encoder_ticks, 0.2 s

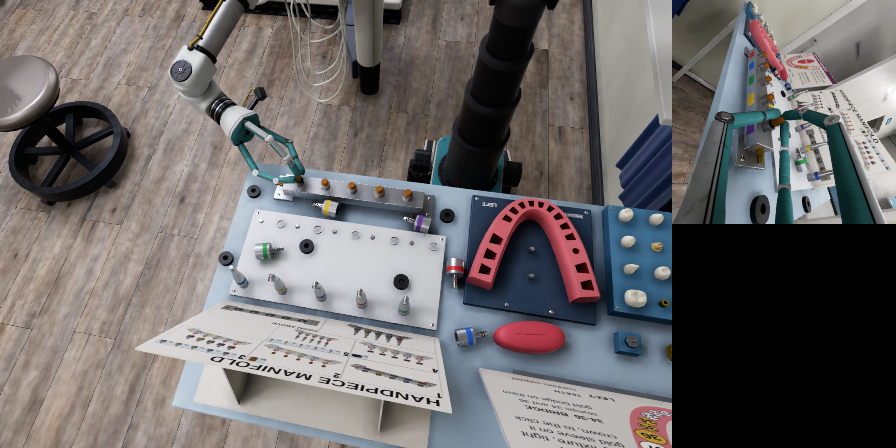R joints -16 53 11 75 142 -77 -44, 422 -404 65, 49 86 -14, 79 -37 49, 7, tips 0 -12 199, 3 2 199, -11 8 199. Torso joints 490. Base. Camera 905 -147 868, -42 -17 -89, -22 97 -8
1861,2652,2174,2906,3664,1168,1544,7,0,-12,199,3,2,199,-11,8,199,490,0,0,2048

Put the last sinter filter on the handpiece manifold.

1874,2644,2166,2890,3655,1161,1537,0,0,-7,197,-1,1,198,-6,2,197,490,0,0,2048
